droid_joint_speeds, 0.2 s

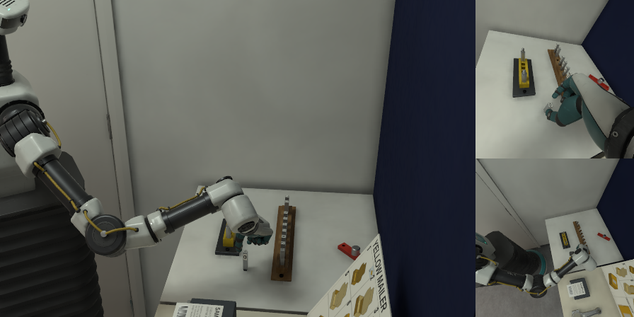R joints 27 48 79 77 -83 -24, 496 -441 91, -12 27 -96, 91 42 0, 16, tips 15 25 124, 15 68 125, 7 43 74, -10 40 66, -22 39 60. Torso joints 375. Base. Camera -86 -1623 1081, 38 79 -48, 90 -44 -1

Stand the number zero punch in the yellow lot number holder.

[0.30, -0.18, -0.28, -0.13, -0.42, -0.78, 0.83, 0.000, 0.000, 0.000, 0.000, 0.000, 0.000, 0.000, 0.000, 0.000, 0.000, 0.000, 0.000, 0.000, 0.000, 0.000, 0.000, 0.000, 0.000, 0.00]
